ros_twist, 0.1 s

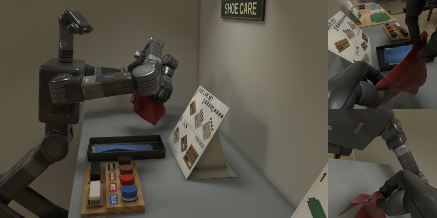R 339 71 254, 3 11 -99, -74 67 5, 0, tips 14 39 124, 21 54 126, 4 55 126, -12 49 122, -28 50 109. L 431 100 167, -47 -5 -88, -15 99 3, 0, tips 16 -42 123, 21 -57 125, 4 -55 125, -13 -52 122, -28 -54 109. Base. Camera 244 -1722 602, 12 96 -25, 99 -13 0

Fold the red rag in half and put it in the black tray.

right_twist: {linear: {x: 0.025, y: -0.009, z: 0.026}, angular: {x: 0.05, y: -0.04, z: 0.38}}
right_gripper: {position: 0.000}
right_thumb: {thumb_x: 0.000, thumb_y: 0.000, thumb_z: 0.000}
right_index: {index_x: 0.000, index_y: 0.000, index_z: 0.000}
right_middle: {middle_x: 0.000, middle_y: 0.000, middle_z: 0.000}
right_ring: {ring_x: 0.000, ring_y: 0.000, ring_z: 0.000}
right_little: {little_x: 0.000, little_y: 0.000, little_z: 0.000}
left_twist: {linear: {x: -0.004, y: -0.013, z: -0.006}, angular: {x: -0.07, y: 0.23, z: 0.00}}
left_gripper: {position: 0.000}
left_thumb: {thumb_x: 0.000, thumb_y: 0.000, thumb_z: 0.000}
left_index: {index_x: 0.000, index_y: 0.000, index_z: 0.000}
left_middle: {middle_x: 0.000, middle_y: 0.000, middle_z: 0.000}
left_ring: {ring_x: 0.000, ring_y: 0.000, ring_z: 0.000}
left_little: {little_x: 0.000, little_y: 0.000, little_z: 0.000}
cmd_vel: {linear: {x: 0.000, y: 0.000}, angular: {z: 0.00}}
